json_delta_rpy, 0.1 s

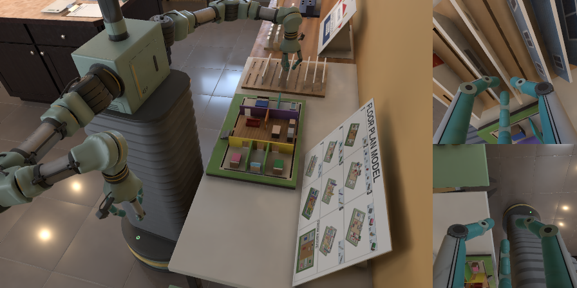R 280 -431 210, 0 0 -100, -91 42 0, 44, tips 0 -30 147, 26 15 147, -26 15 147. L 479 585 92, 4 0 -100, 99 9 4, 22, tips 0 20 147, 16 -9 147, -16 -10 147. Base. Camera 726 -774 928, -32 64 -70, 92 38 -8

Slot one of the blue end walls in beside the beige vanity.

{"left": {"position": {"x": -0.3, "y": -0.7, "z": 0.0}}}
